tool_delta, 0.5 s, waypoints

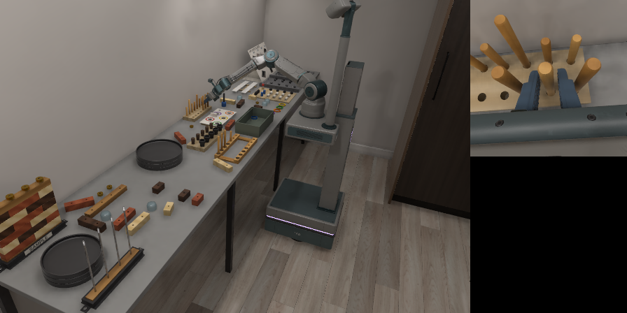R -186 909 2364, -64 71 29, 40 0 91, 22. Base. Camera 980, 2 50 87, 100 -3 0

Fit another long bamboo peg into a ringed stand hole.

R517500483500500500478 B500500500
